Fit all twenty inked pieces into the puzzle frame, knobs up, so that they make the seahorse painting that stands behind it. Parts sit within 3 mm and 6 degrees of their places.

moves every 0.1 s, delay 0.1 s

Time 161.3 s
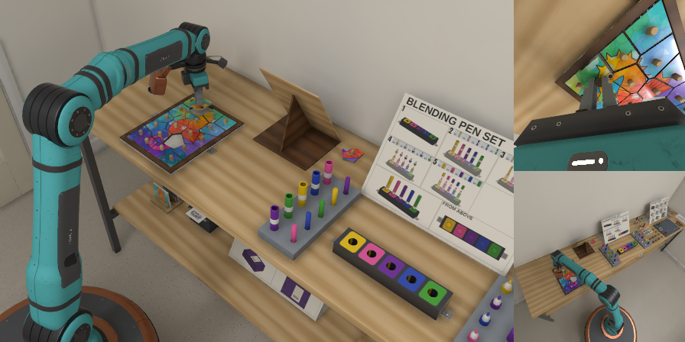C544 R451758605500600500536500407011

hold
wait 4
R500498498
hold
hold
hold
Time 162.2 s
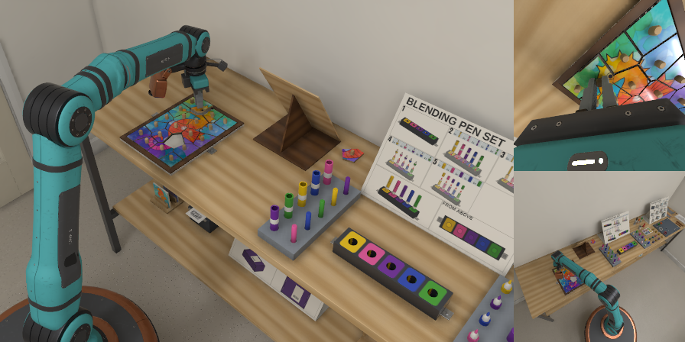C544 R451759605500600500535500407011

R499502499
R499506499
R499508499
R499507499
R499504499
R500502499500500500516
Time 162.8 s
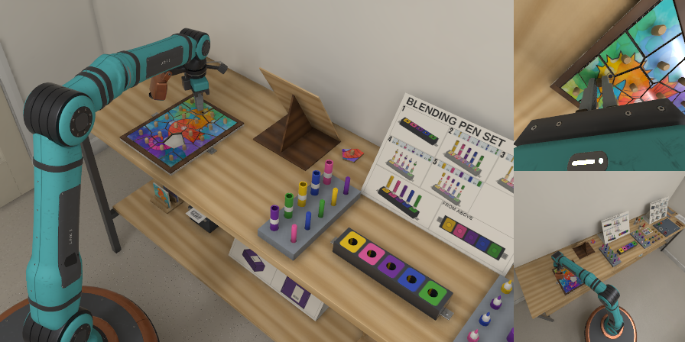C544 R451762605500600500535500406011

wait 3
R499498499
hold
hold
R499487499
R500474499
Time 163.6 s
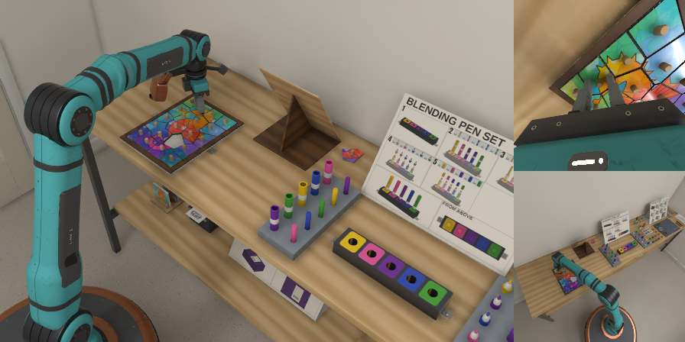C544 R451763605500600500535500406027

R504456498500503501500
R510446497500506502500
R520441495500512504500
R529443494500517506500
R540450493500521507500
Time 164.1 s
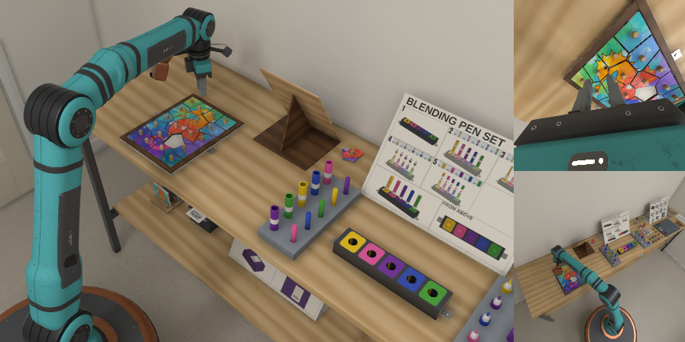C544 R455743604497600500527501404027

R548458493500522508500
R554467492501521507500
R558472492502521507500
R560479491502522507500
R562484491503522507500
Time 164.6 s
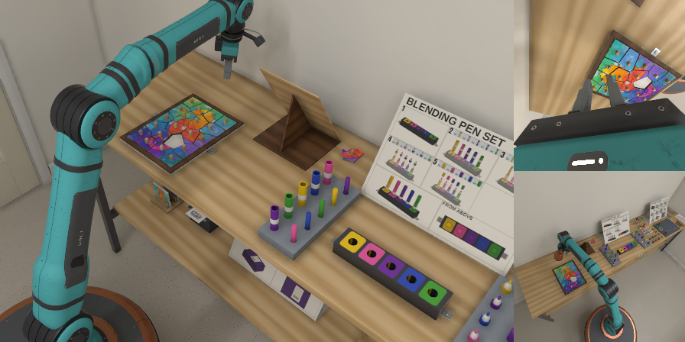C544 R478726601486599504494504400027

R563489491503522507500
R564492492504522506500
R564494490504522506500
R563497488504521506500
R560498480505521506500
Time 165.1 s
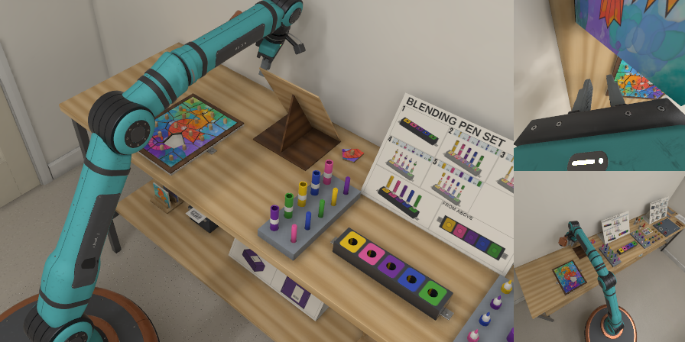C544 R506722597478596516460506409027

R557498472505521505500
R553497463506522505500
R551497460506522504500
R550500459506522504500
R550502459506522504500
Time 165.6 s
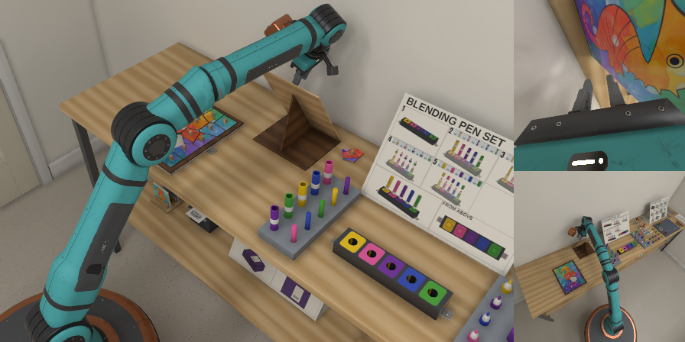C544 R531722583478592531431508428027

R550506458507522503500
R550509458507522503500
R548515460507522502500
R547521462507522502500
R543531465507522501500
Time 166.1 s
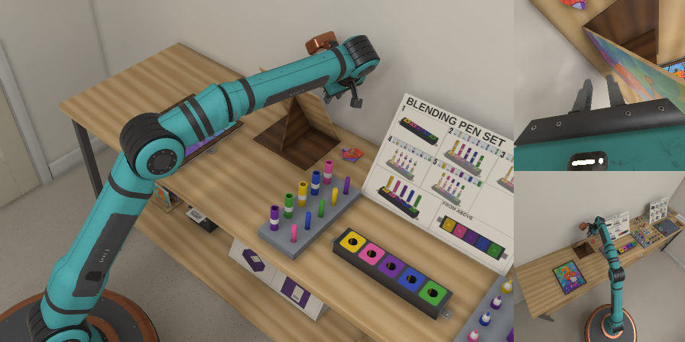C544 R553726565486587547411509456027

R538539469508522501500
R528546477507520500500
R519549484506518500500
R510543492503512499500
R504534496
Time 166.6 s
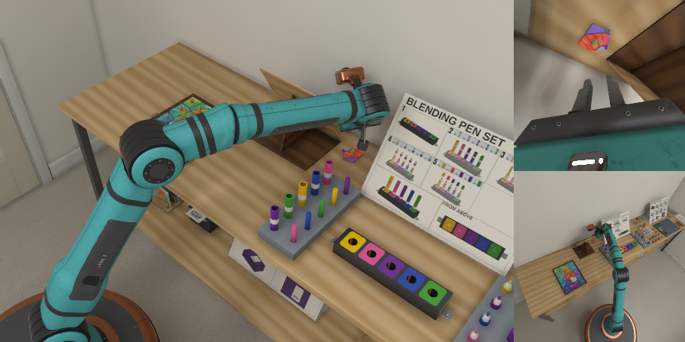C544 R568746554501581558401511487027

R500519499500501499500
hold
hold
R499498500
hold
hold
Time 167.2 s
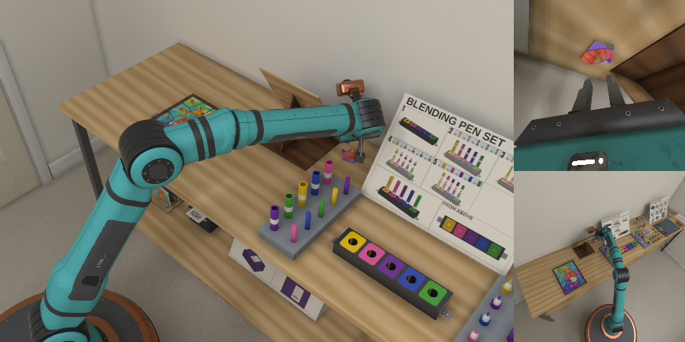C544 R568753554503581558401511490027

hold
R499508499
R500518500
R500524500
R500522500
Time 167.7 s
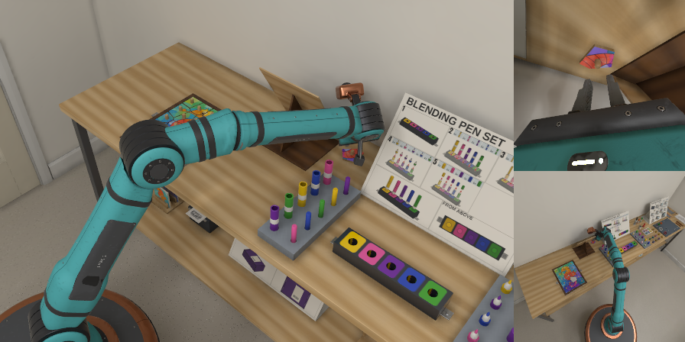C544 R568757554503581558401511490027

R499514499
R499508499
R500502499
hold
R499499499500500500473
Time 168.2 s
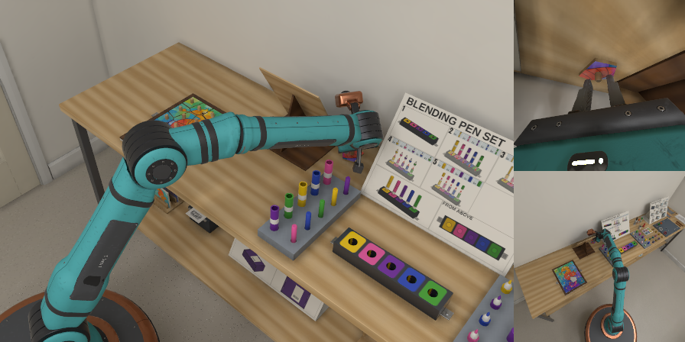C544 R569763554503581558401511489027

hold
hold
hold
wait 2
R499488498500500499500
R499475497499500497500
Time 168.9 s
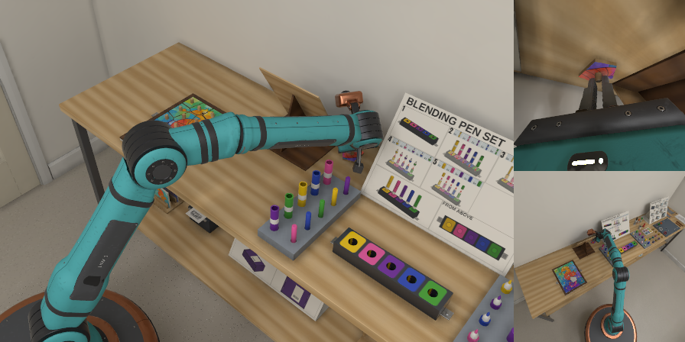C544 R568762554503581558401511490011

R498456494498501494500
R498444491497502492500
R498433492498501491500
R498426497499499492500
R491425506500495495500
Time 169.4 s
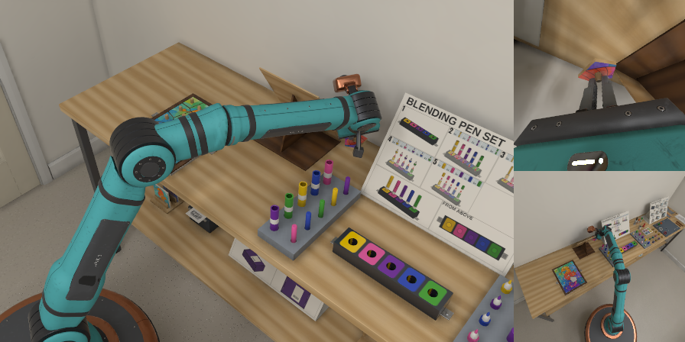C544 R568744552511582556402519490011

R482426514501492498500
R469430519501489500500
R459435520502487502500
R449440519502485503500
R443446517502485504500
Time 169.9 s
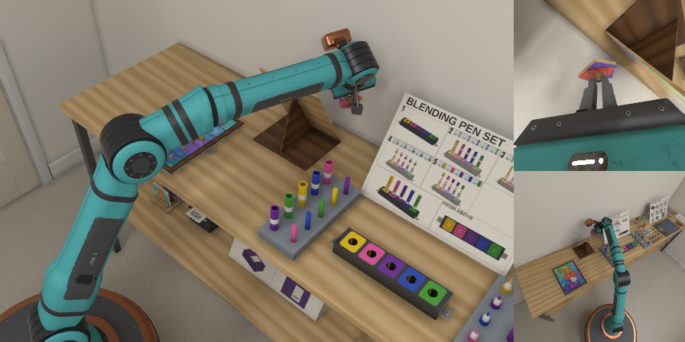C544 R559713558507582557405523479011

R436452512501484505500
R430460508500484505500
R426472501500484505500
R421484496499484504500
R419497492499484504500
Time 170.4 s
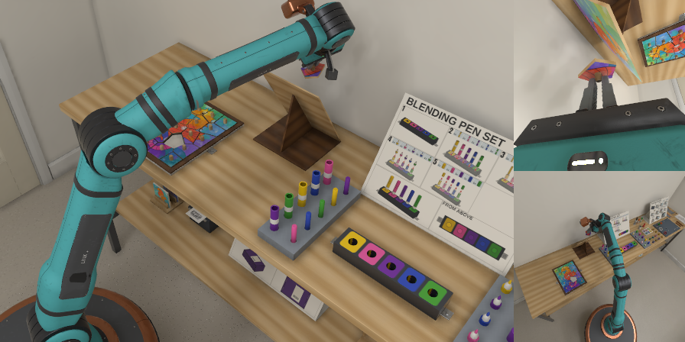C544 R531693563488581558412518457011

R419506490498484504500
R422517491498484504500
R424525494498484503500
R428535498498484503500
R431541501497485503500
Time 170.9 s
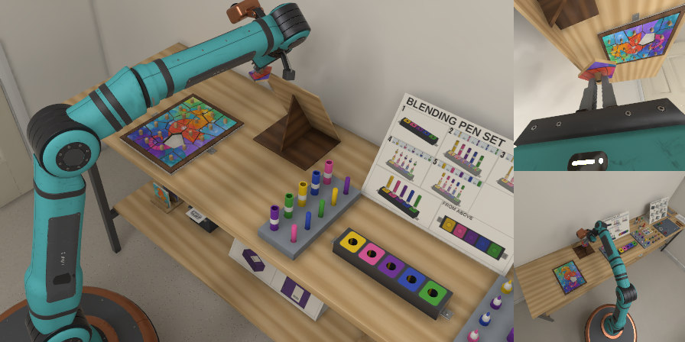C544 R496696561471581551424513436011

R435547504497485503500
R436549506497485503500
R438550506497485502500
R439550505496486502500
R440551505497486502500
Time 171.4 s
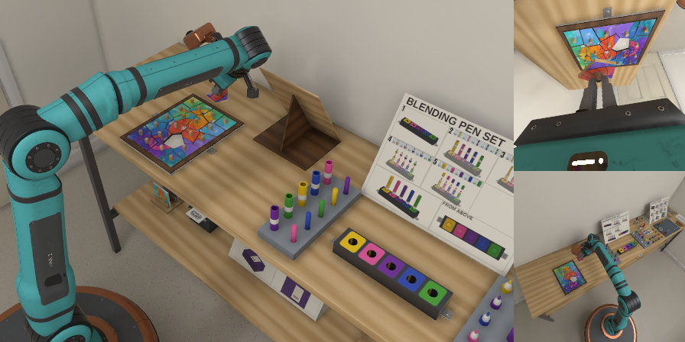C544 R467717564458582539440507420011

R440551506497486502500
R443552506497486502500
R447553505497487502500
R458551503498490501500
R470546502499493501500
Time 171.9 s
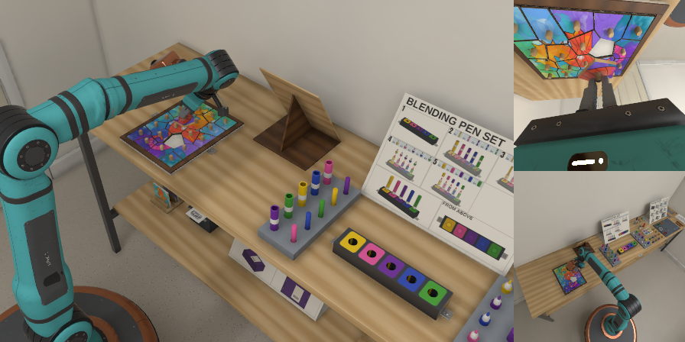C544 R443738567449582526457502410011

R484536501499496500500
R493526500
R498514499500499500500
hold
hold
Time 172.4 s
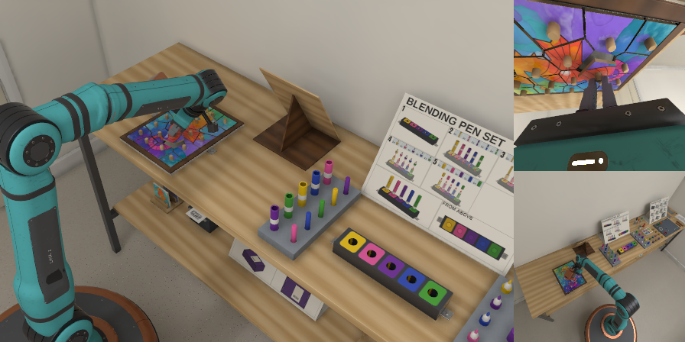C544 R433757568446582520465500406011

hold
R499503499500503500500
R498507499500505500500
R498509499500505500500
R499507499
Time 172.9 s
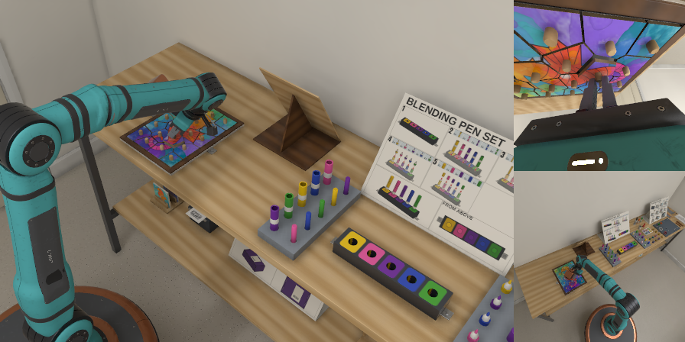C544 R433758568447582521463500407011

R500504500
R500502499500500500516
hold
hold
hold
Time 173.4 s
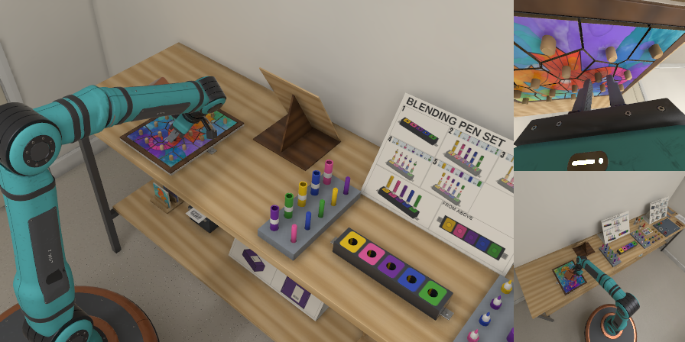C544 R433761568447582523461500408027

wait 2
R499487499
R498475500500500499500
R497465500499500496500
R496464500496500491540
R496467499492500482540
R497470499489500473540
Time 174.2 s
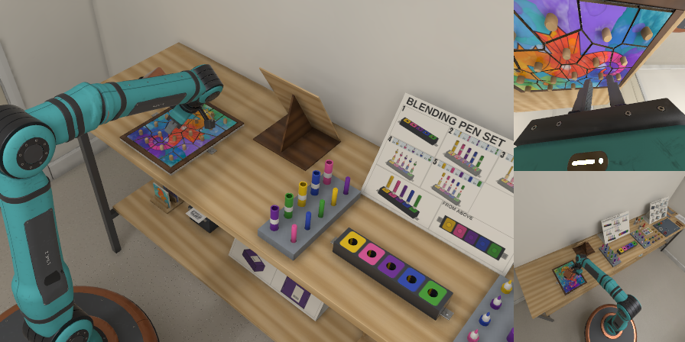C544 R432751568451585521461500408027

R498474499487500468540
R498475499488500468540
R497475500490500474540
R495474500493500482500
R494475500496500490500
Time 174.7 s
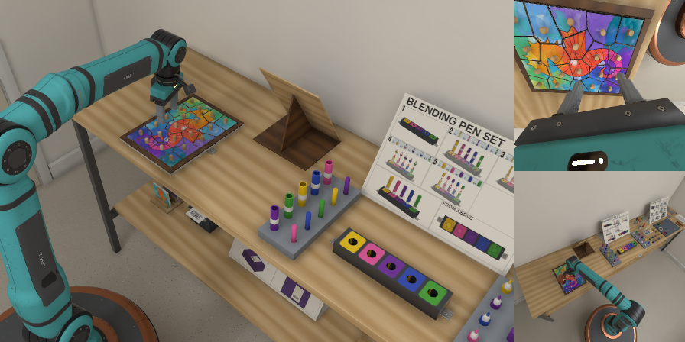C544 R431740568491600504461500408070

R493479500
R495486500
R497493500
hold
hold
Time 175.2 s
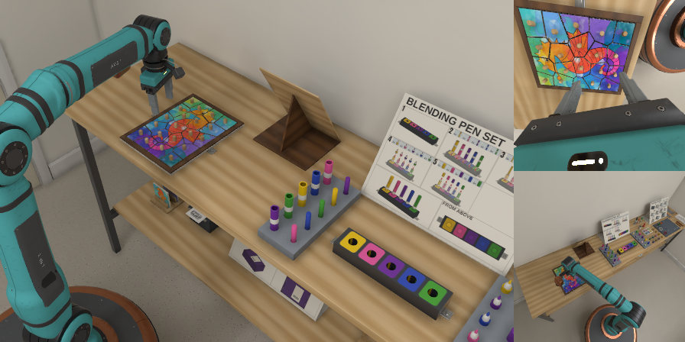C544 R429732569500600500461500408070

hold
hold
hold
hold
hold
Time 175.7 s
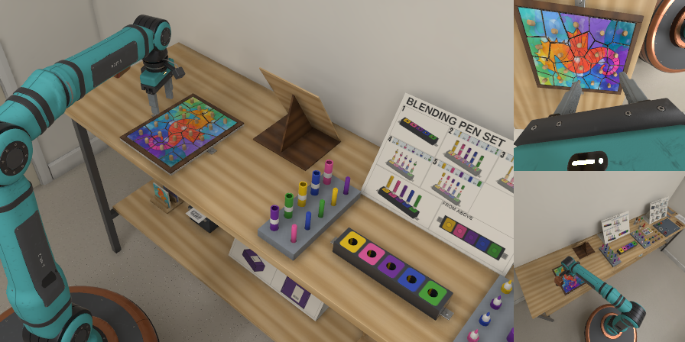C544 R429732569500600500461500408070

hold
hold
hold
hold
hold
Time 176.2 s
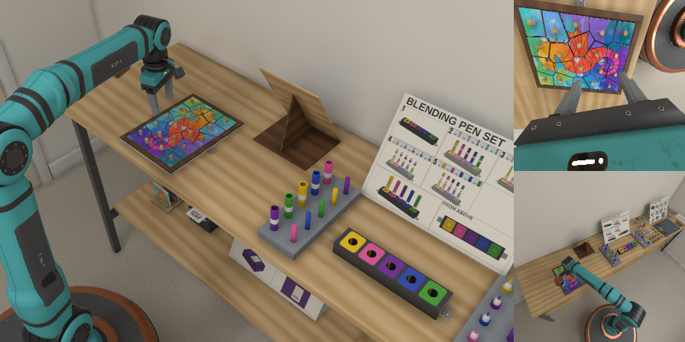C544 R429732569500600500461500408070

done
